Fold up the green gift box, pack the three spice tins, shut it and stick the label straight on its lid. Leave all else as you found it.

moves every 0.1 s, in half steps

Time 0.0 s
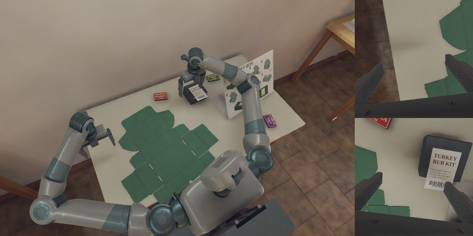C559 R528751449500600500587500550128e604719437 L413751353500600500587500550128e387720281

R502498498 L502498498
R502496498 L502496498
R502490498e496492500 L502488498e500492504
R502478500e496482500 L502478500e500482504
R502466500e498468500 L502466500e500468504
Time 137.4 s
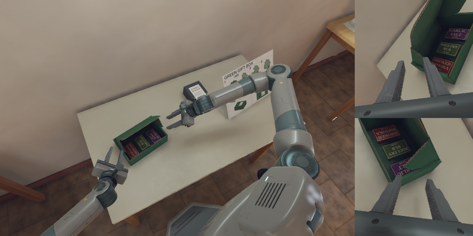C559 R496754395437577505495490599049e618673407 L437733345491555583589542482038e399673220

Re521566486
Re519568484
Re517564485
Re515566483
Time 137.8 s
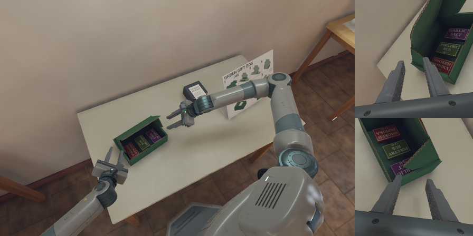C559 R496754395436577505495490599049e621683405 L437733345491555583589542482038e399673220

Re513566481
Re510568479
Re508568477
R500502502500492498510e499554482 L502494502498508504506
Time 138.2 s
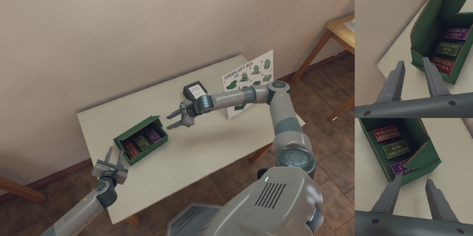C559 R496754395436577505495490599049e623694401 L437733345491555583589542482038e399673220

R497508508499468488500e476510502 L498482506495530514500
R491514515498444480509e447472520 L497472512490552525505e496414504
R488514521498430474500e422458528 L495464516486566531500e497394512
R487514519496426474510 L499462518487568533505e500384528
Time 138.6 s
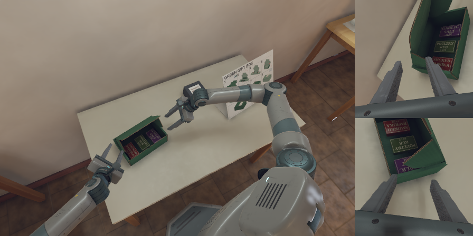C559 R495756397444582491472492596068e618693403 L437730346503558581578549461049e399663220

R485514513496432476500 L517462533490560529500e505384560
R480518502496440480505 L540468549492552525500e512388597
R471528488499456486500 L572480573493536519500e512432623
R464540477499474492500 L599494591e513484639
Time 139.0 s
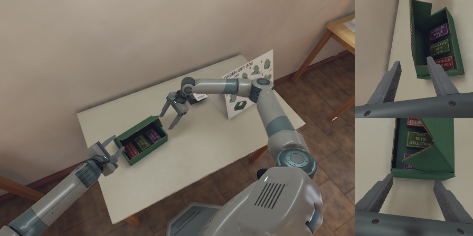C559 R492760398461588472441499581083e603691405 L441725353519564575555556438054e400647231

R470546476 L620504603e515528647
R483546483 L629508606500502502503e524548653
R493542492 L616504595
R500538496 L594502579
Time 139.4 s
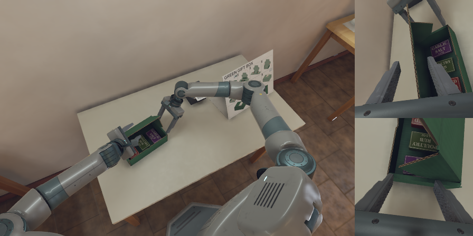C559 R488767396464588470437500578083e596695404 L460727370520566573551556435057e403651255

R500528496 L562500551
R502526496 L534500525502500498471
hold
hold
